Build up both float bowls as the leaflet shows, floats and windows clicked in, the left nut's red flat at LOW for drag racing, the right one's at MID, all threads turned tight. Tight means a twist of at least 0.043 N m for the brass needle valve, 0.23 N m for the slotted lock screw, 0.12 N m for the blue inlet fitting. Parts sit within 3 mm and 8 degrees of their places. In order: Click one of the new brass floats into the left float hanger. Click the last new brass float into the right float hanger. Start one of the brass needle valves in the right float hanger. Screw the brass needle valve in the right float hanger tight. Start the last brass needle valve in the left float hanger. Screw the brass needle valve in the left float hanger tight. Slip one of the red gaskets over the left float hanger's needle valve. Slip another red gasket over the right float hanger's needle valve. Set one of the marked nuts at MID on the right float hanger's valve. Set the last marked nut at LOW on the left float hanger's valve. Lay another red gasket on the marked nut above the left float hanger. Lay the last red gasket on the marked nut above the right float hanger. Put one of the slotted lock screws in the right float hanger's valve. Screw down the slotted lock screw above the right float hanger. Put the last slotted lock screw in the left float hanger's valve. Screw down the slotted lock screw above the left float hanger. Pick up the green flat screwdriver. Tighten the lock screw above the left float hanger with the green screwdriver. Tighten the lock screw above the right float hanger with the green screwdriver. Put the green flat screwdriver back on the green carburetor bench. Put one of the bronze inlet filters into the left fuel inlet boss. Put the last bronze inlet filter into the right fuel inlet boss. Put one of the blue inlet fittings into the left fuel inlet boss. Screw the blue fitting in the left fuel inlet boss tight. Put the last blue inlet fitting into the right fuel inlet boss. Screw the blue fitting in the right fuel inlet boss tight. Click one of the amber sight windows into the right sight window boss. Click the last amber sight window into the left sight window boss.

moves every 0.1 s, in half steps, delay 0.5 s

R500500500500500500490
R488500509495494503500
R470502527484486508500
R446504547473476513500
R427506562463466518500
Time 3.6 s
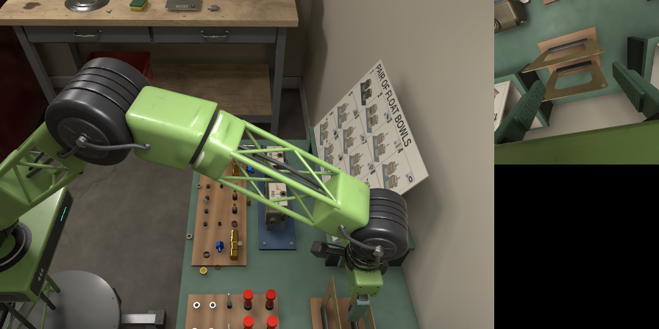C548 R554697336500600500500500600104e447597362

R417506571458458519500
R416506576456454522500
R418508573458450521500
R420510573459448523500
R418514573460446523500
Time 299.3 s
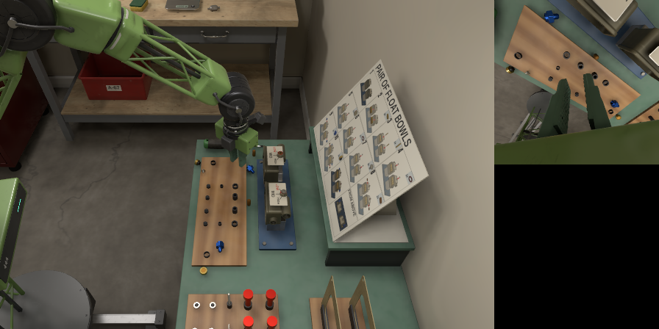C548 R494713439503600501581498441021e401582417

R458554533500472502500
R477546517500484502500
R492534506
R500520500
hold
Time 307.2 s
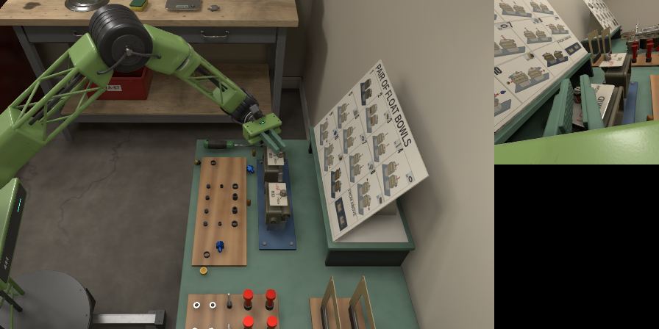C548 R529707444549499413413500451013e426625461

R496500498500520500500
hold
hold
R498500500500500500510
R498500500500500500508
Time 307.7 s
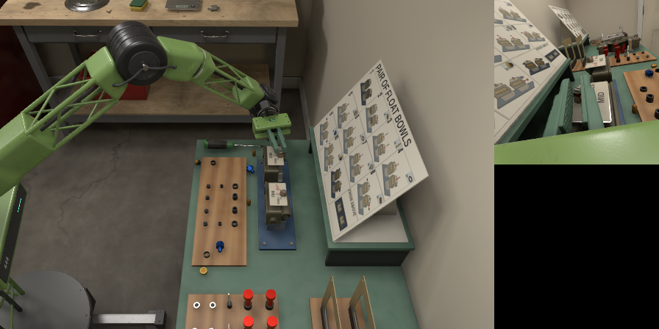C548 R527707444518499402402501482013e434638463

hold
hold
hold
hold
R499492518498492506500
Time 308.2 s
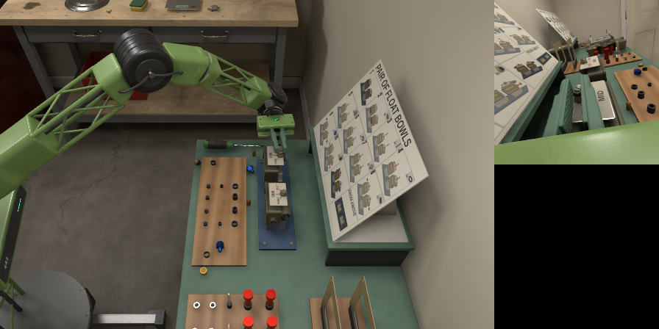C548 R527707444509499400400501491016e436642463

R500484534499482516500
R502484530496468530500
R507494512493454545500
R506498504491448551500
R504500502491446551500
R506502502491446551500
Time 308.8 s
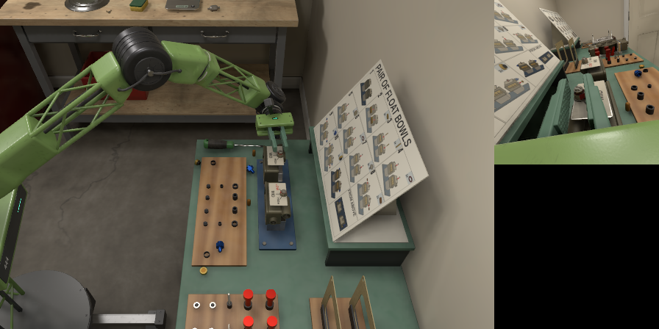C548 R527706446514499401401497486021e435641464

R506502502491446551500
R504504502489446551500
R504504502487444549500
R504502502485444547500
R502502500483444545500
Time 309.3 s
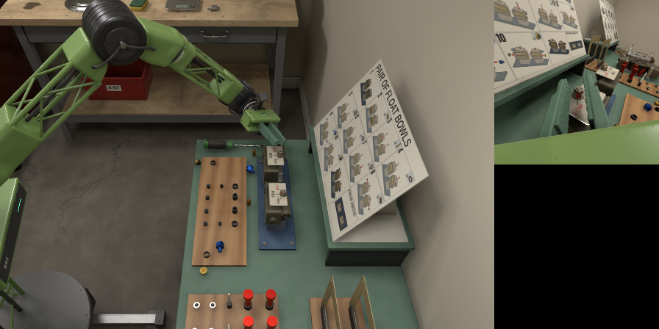C548 R528704449555507417427455448021e423621463

R502504502483442543500
R502504502481440541500
R502502502478438537500
R502502502478438535500
R502502500476438534500
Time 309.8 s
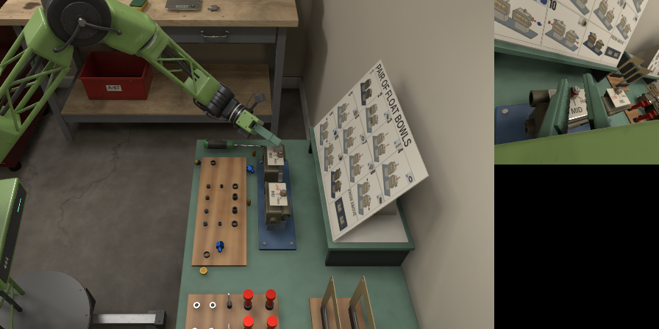C548 R529705450582530451489426434021e411600449

R500502502474436530500
R500502502474436526500
R502500500473436524500
R502500498475442522500
R502500498477450519500
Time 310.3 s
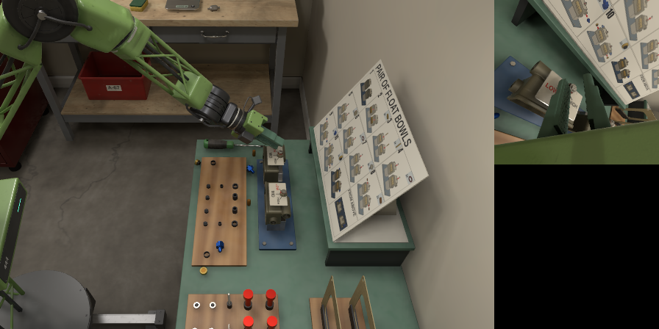C548 R529706451583555491549421463021e403587432

R502498502477448517500
R502500500475442518500
R500502498471438518500
R498502500469436518500
R498502498469434518500
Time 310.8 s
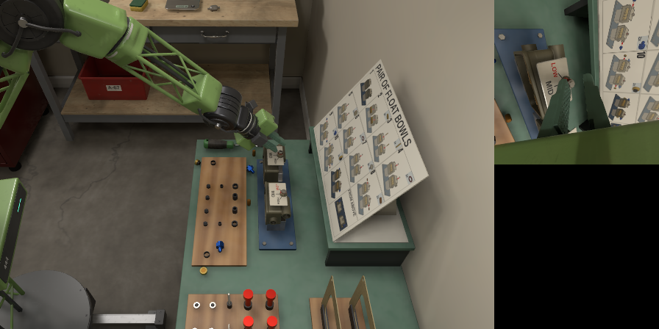C548 R528707451564574517572433520021e403584420

R498502494469436520500
R498502494469438520500
R496502496467438522500
R498506496467442522500
R498510496471450520500
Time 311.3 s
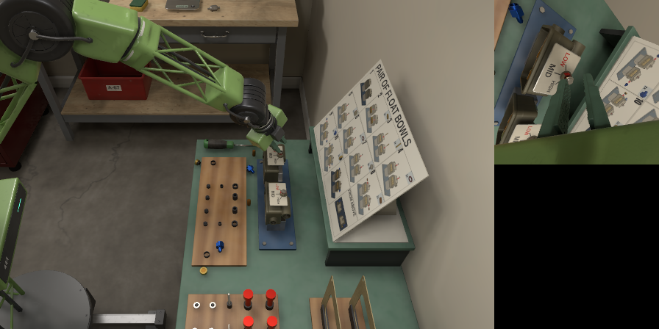C548 R528708451537589524553458574021e408587416

R498516496477462517500
R498526500487478511500
R500530500494492504500
R500514498
R500504500500500500500
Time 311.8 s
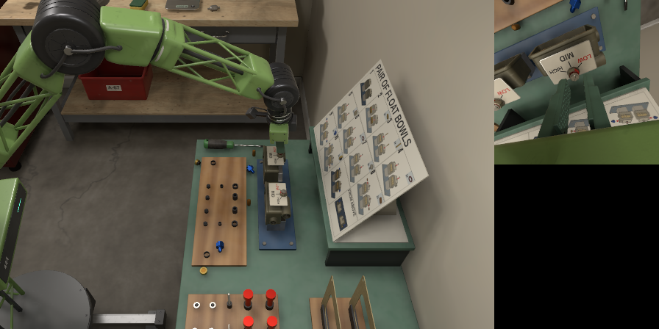C548 R527708449510599511510488599021e418597420

hold
hold
R502500500500486500500
R502500500500470500500
R500500500500448500500
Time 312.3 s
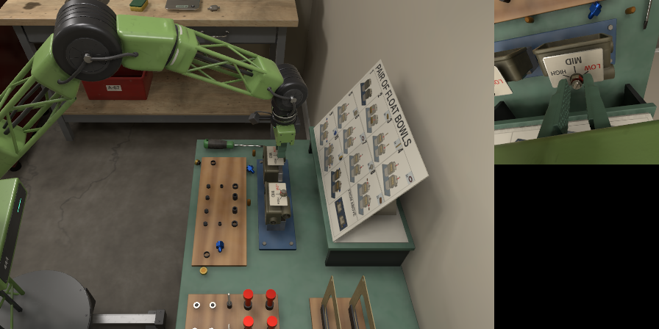C548 R526714449500600500491500600021e423603423

R500500500500430500500
R500500500500422500500
R500500500500420500500
R500500500500420500500
R500500500500420500500
R500500500498420500500
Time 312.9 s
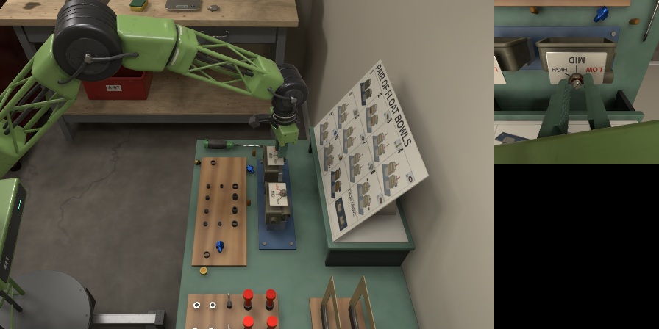C548 R526714449500600500468500595021e424604423

R500498500498420500500
R500500502500422500500
R500500500500422500500
R500500500500420500500
R500500500500420500500
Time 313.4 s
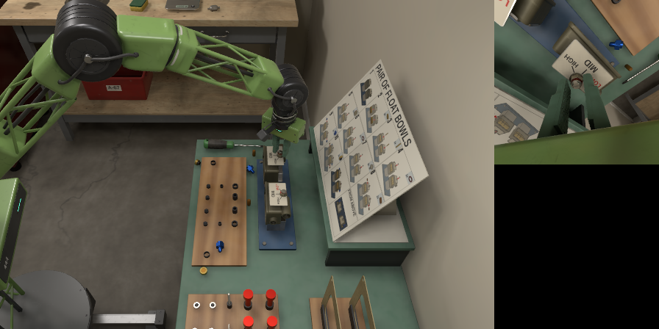C548 R526714449500600500415500552021e424604423

R500500500500420500500
R500500500500420500500
R500500500500420500500
R500500500500420500500
R500500500500420500500
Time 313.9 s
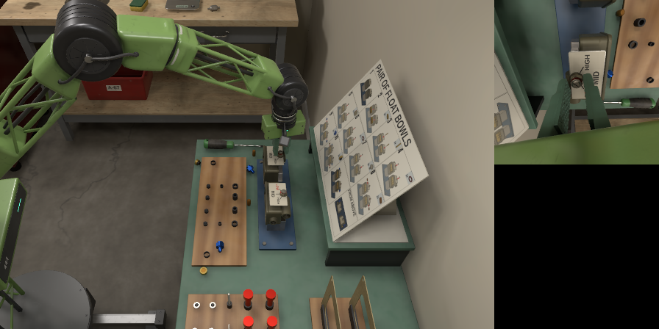C548 R526713449500600500404500470021e424604424

R500500500500422500500
R500500500500424500500
R500500500500448500500
R500500500500480500500
hold
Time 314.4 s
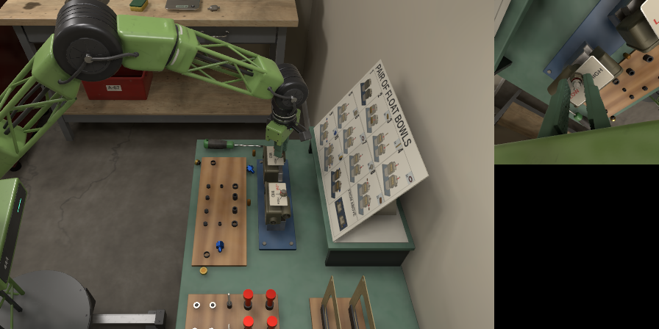C548 R526714449500600500453500412021e424604424

R500500500500500500486
hold
hold
hold
R500500500500502500500
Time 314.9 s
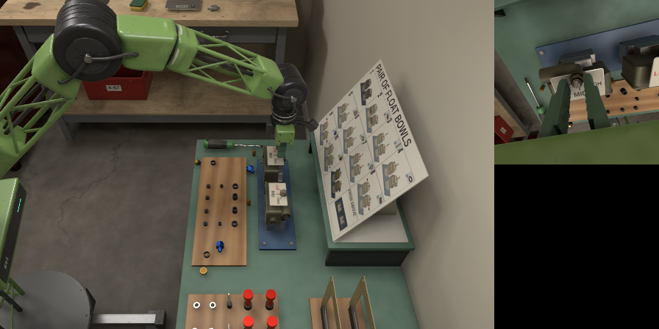C548 R526714449500600500505500400021e424604424

R500500500500528500500
R500500500500560500500
R500500500500574500500
R500500500500578500500
R500500500500578500500
